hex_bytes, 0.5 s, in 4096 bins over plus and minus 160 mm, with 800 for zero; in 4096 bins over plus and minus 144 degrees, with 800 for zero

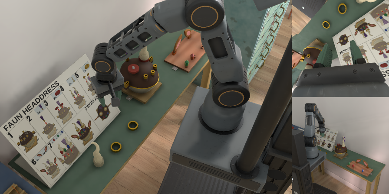R -127 909 739, 0 100 1, -87 0 -49, 48. Base. Camera 1152, 0 78 63, 100 0 0

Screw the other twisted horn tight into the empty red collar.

AF3C04A968038036367C6800800800
